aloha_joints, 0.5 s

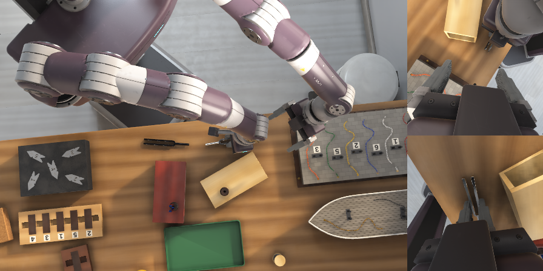R joints -27 72 11 63 -6 46 -17, 468 -3 815, -15 -17 -97, 75 -66 0, 17. L joints 1 69 22 32 -150 -73 54, 571 97 915, -20 -48 -86, -93 37 1, 94. Torso joints 782. Camera 497 -168 2129, -8 9 -99, 78 63 0
[0.025, 1.205, 0.381, 0.556, -2.626, -1.279, 0.947, 1.00, -0.468, 1.256, 0.194, 1.100, -0.113, 0.803, -0.289, 0.18, 0.782]

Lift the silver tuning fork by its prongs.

[0.025, 1.202, 0.382, 0.557, -2.626, -1.278, 0.946, 1.00, -0.436, 1.072, 0.250, 1.259, -0.093, 0.682, -0.277, 0.08, 0.782]
